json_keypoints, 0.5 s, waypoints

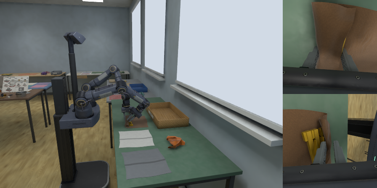R 454 -124 50, -70 0 -71, -71 -1 70, 16. L 453 -14 16, 6 -15 -99, 100 2 5, 48. Base. Camera 312 -1622 688, 17 95 -25, 99 -17 0
{"right": {"points": [538.6, -123.7, 135.5, 466.9, -124.0, 37.6, 441.2, -124.3, 63.0]}, "left": {"points": [446.5, 3.6, 134.4, 487.2, -13.8, 17.8, 419.4, -15.0, 14.0]}, "base": [0.0, 0.0, 0.000]}

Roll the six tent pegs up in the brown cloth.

{"right": {"points": [536.6, -123.9, 139.0, 466.9, -122.7, 39.7, 440.8, -122.9, 64.6]}, "left": {"points": [446.5, 3.5, 134.0, 484.8, -13.8, 17.3, 421.7, -14.9, 13.9]}, "base": [0.0, -0.1, 0.000]}
